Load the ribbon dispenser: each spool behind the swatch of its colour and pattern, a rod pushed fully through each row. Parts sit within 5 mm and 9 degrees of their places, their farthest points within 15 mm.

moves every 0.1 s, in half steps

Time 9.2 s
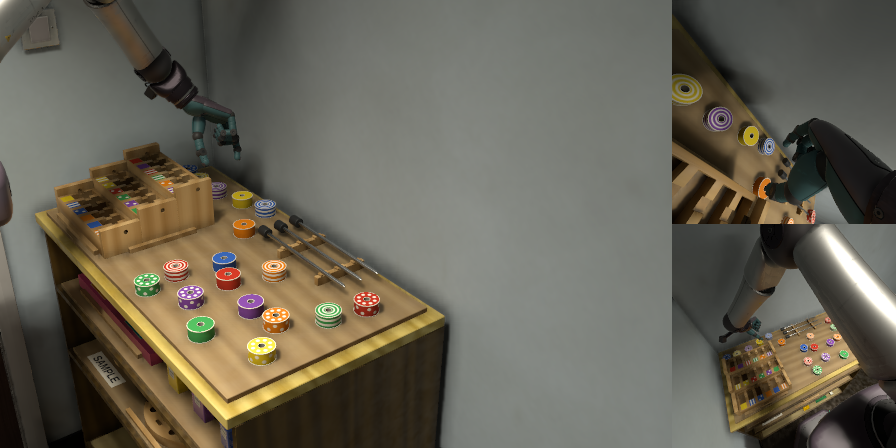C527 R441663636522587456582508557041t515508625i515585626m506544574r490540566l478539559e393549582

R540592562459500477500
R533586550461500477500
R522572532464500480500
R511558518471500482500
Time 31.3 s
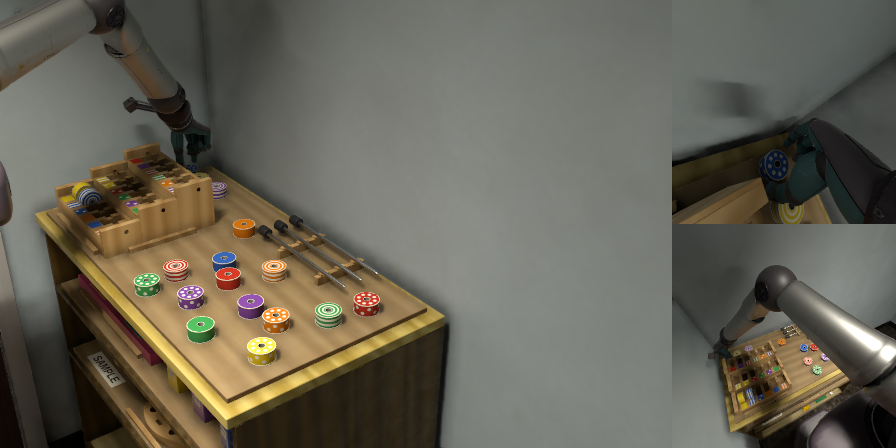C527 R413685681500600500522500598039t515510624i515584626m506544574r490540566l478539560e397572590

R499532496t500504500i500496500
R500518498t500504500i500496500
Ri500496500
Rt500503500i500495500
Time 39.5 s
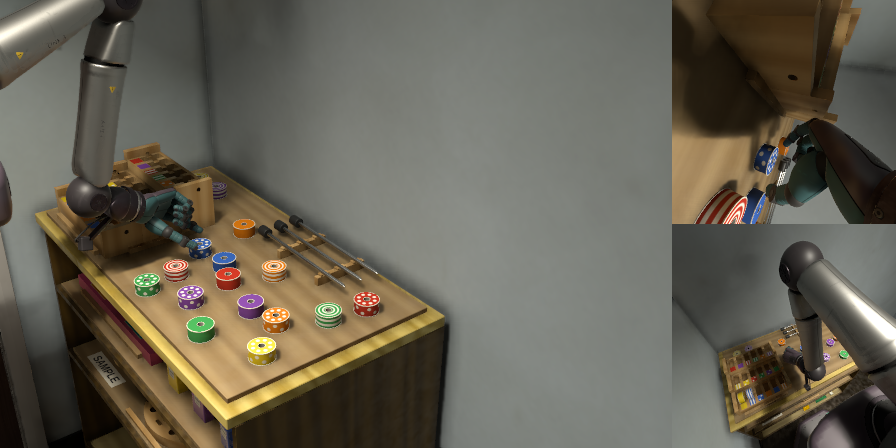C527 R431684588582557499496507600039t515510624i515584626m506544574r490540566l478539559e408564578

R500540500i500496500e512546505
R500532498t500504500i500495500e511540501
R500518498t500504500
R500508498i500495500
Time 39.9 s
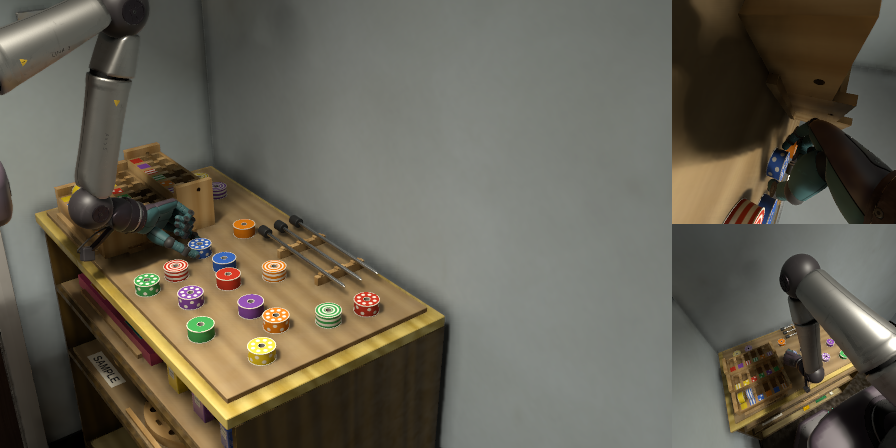C527 R431689588582557499496507600031t515515624i515579626m506544574r490540566l478539559e410570578

Rt500504500i500495500
Ri500494500
Rt500504500i500494500
Rt500502500i500497499
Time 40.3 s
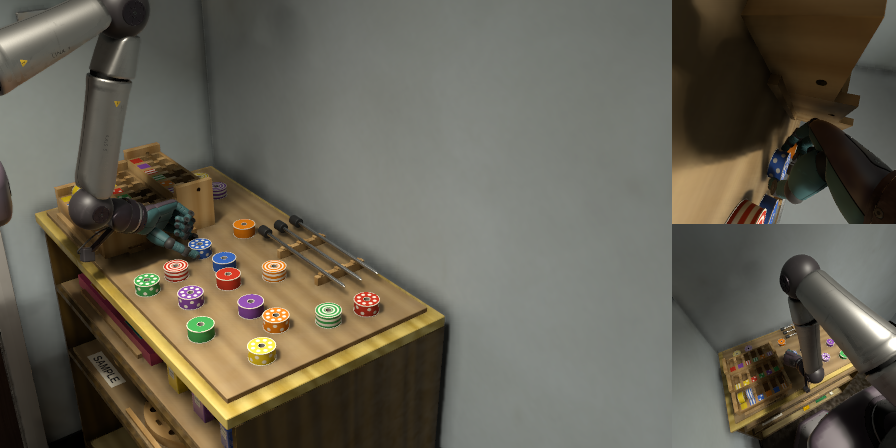C527 R431689588582557499496507600027t515516624i515575626m506544574r490540566l478539559e410571578

Rt501506500i501494499m500500498r500500498l501500498
R500496498t501506499m500500497r500500497
R500484498t501507499i501494499m500500497l501500497
R500470498502500501500t500507499i500493499m500500497r500500497
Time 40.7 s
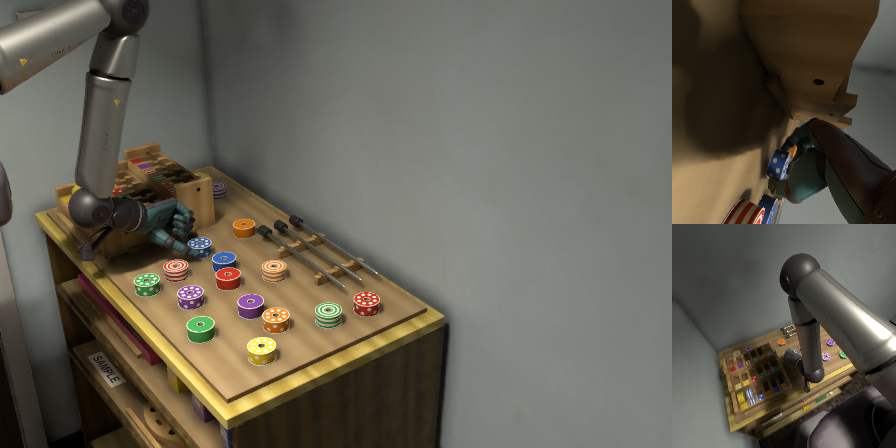C527 R431688588582557499496507600026t515517624i515574625m506544571r490540563l479539557e410570578

R501448498508504508500m500500497r500500497l500500498
R501432498513508518500m500500497l500500498
R496422501519512526500
R487418505522514532500m500500497r500501498l500501498
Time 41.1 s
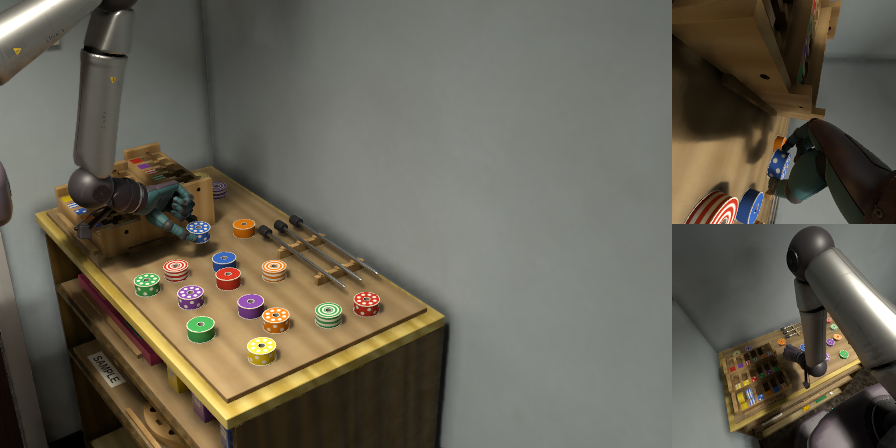C527 R431678588576565500500500600026t515517624i514574625m506544567r490540560l479539555e410559573

R469418516526516537500
R449418527528518538500
R431420538528518540500
R416422545528518540500e463416451
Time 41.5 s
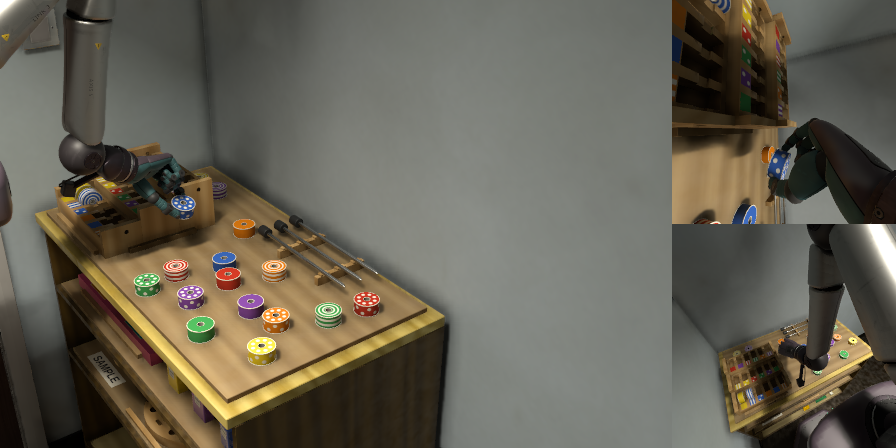C527 R422666593561579504512486598026t515517624i514574625m506544565r490541559l478540553e406542564

R408424552528518540500
R402426555528518540500
R397426558528518540500
R393428559528518540500
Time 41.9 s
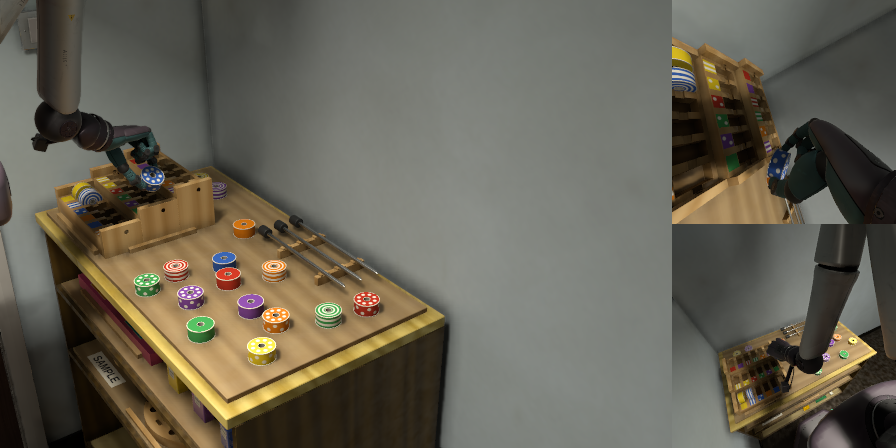C527 R406655602543590512526475593026t515517624i514574625m506544565r490541559l478540553e399530558

R393436557528518540500
R396444556528518540500
R402456553528518540500
R407468550528518540500
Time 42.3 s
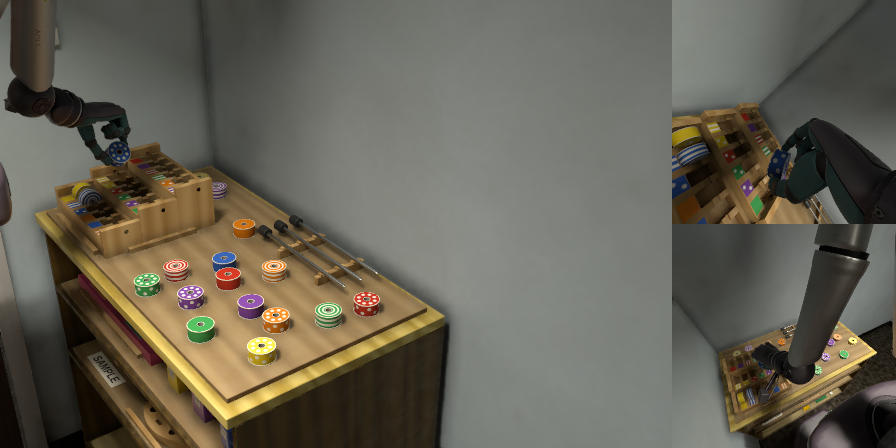C527 R389646612524594523541469585026t515517624i514574625m506544565r490541559l478540553e392524556

R418490543528518540500e518526522
R432512535528516536500
R452542524525516533500
R469568516522514532500
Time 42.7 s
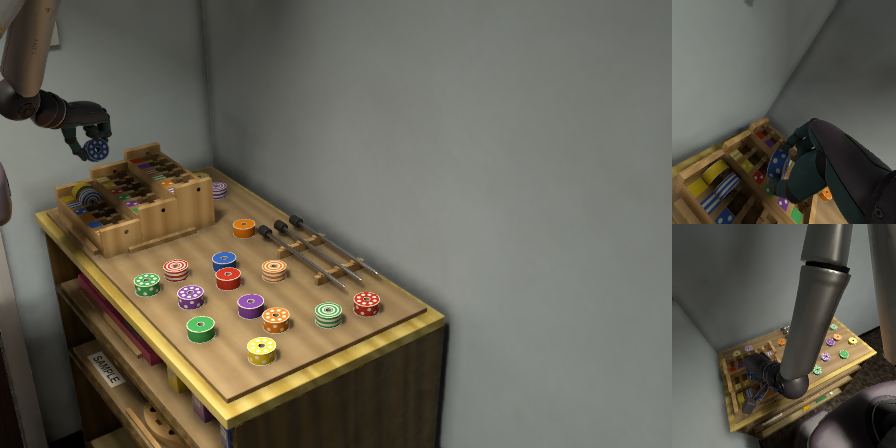C527 R378649618508593535555467576026t515517624i514574625m506544565r490541559l478540553e396530561

R483588506519512528500
R494600499518510524500
R499596496515508519500
R501584494512508516500
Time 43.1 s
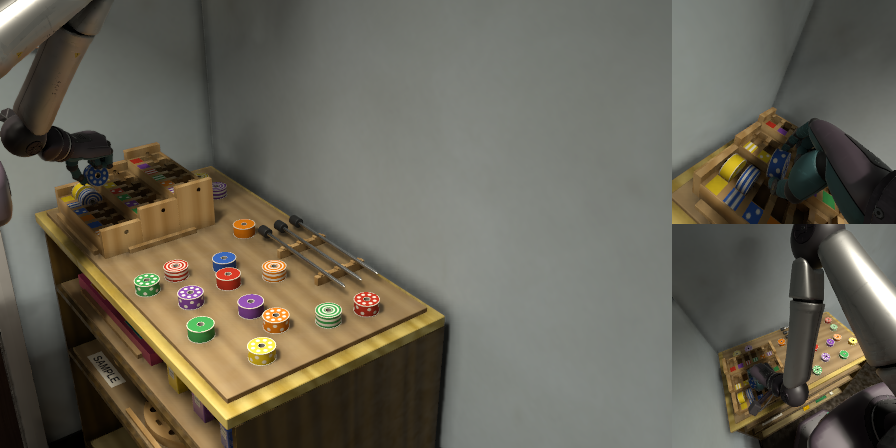C527 R376664620498590544564468570026t515517624i514574625m506544565r490541559l478540553e407551571

R499566494
R497548495506504507500
R499528496
hold
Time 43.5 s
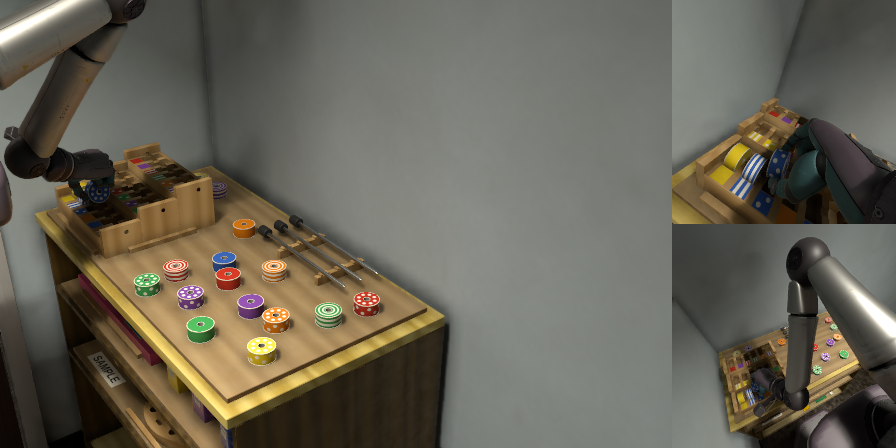C527 R376672619495588546567468567026t515517624i514574625m506544565r490541559l478540553e411563574

R501504498500500500500
hold
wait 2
R500506498500498500500
R500514498
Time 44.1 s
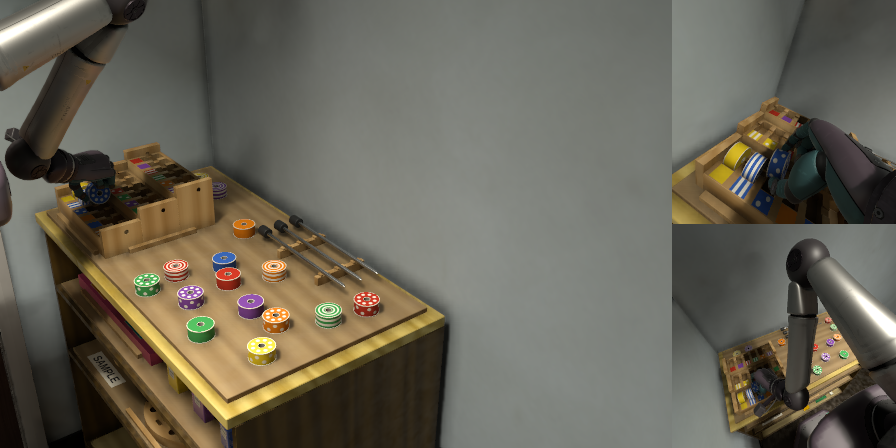C527 R376672619495589546566468568026t515517624i514574625m506544565r490541559l478540553e411564574

R496516501
R495512503
R496510501505500505500
R501510494513500509500
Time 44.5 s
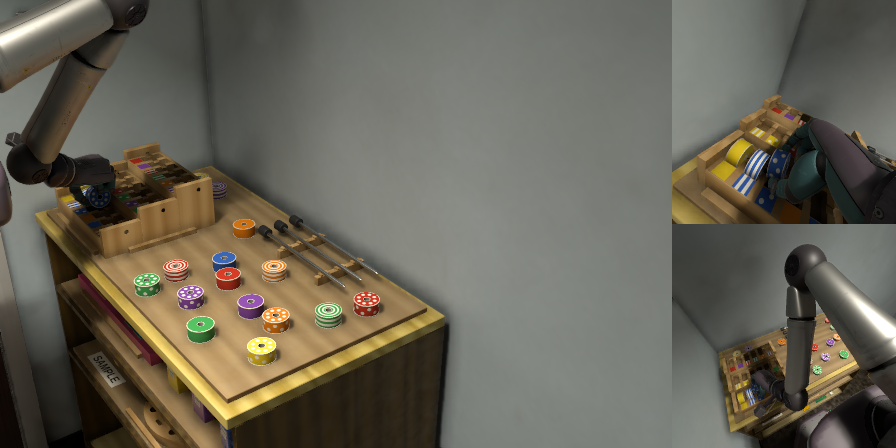C527 R376675620494588546566468568026t515517624i514574625m506544565r490541559l478540553e411567575

R507510486523500517500
R510508483530500521500e550556461
R509504485525500519500
hold
